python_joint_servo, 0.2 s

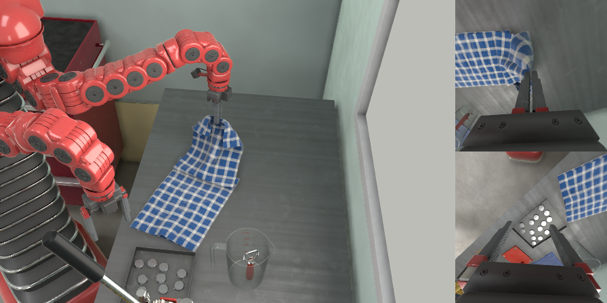R joints -25 37 -3 1 2 -37 31, 644 127 230, 0 0 -100, 0 100 0, 80. L joints 11 35 28 3 -14 -37 -44, 441 624 177, -2 -1 -100, -44 90 0, 3. Torso joints 730. Camera 1349 -79 1184, -54 45 -71, 63 78 1
right.servo_j([-0.437, 0.638, -0.046, 0.012, 0.032, -0.654, 0.536])
right.gripper.move(0.080)
left.servo_j([0.190, 0.612, 0.484, 0.050, -0.250, -0.643, -0.767])
left.gripper.move(0.003)
torso.move(0.730)

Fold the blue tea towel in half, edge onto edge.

right.servo_j([-0.503, 0.639, -0.003, 0.013, 0.001, -0.657, 0.509])
left.servo_j([0.427, 0.606, 0.404, 0.025, -0.182, -0.602, -0.809])
left.gripper.move(0.006)
torso.move(0.727)
